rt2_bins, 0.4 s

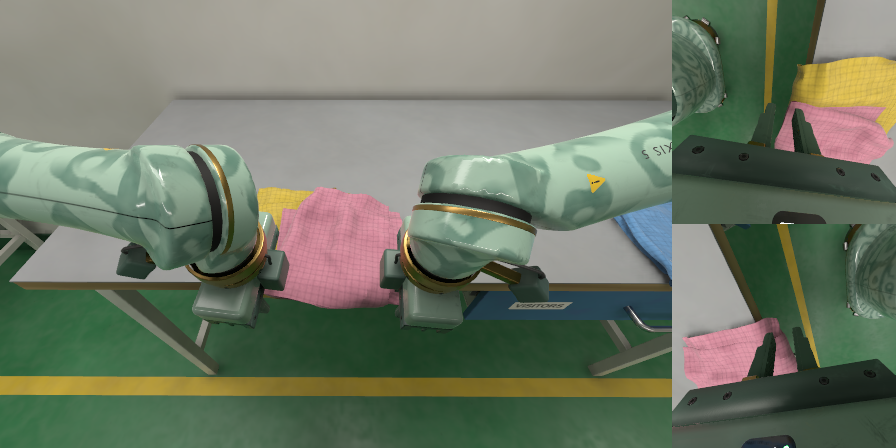R 423 -91 173, 17 2 -98, -98 9 -17, 24. L 427 97 181, 19 0 -98, 97 -12 19, 24. Base. Head 0 48. Camera 252 0 516, 67 0 -74, 0 -100 0

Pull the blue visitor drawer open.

0 123 128 139 128 128 128 199 124 128 139 128 128 128 200 128 128 128 128 128
